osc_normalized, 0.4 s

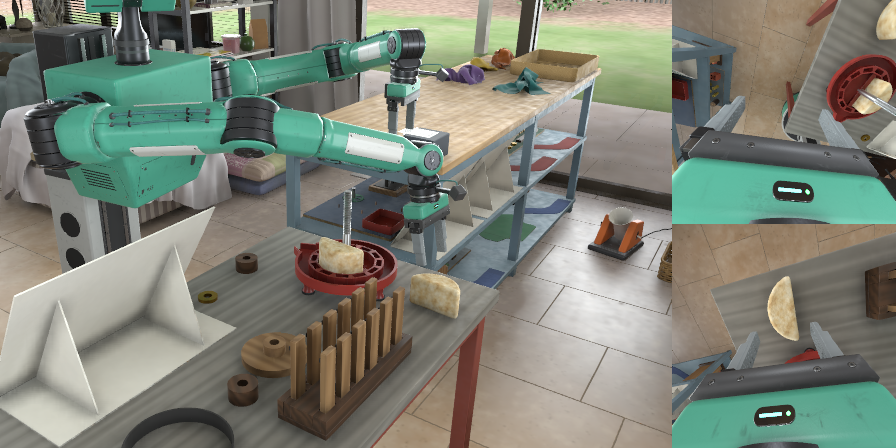R 745 98 127, 20 -5 -98, -21 -98 1, 76. L 559 377 304, 0 -1 -100, 0 -100 1, 110. Base. Camera 1111 -1149 768, -39 82 -41, 90 44 2

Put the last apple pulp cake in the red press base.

[0.000, -0.005, -0.197, 0.004, -0.004, 0.007, -0.37, 0.000, 0.000, 0.000, 0.000, 0.000, 0.000, -1.00, 0.000, 0.000, 0.000]
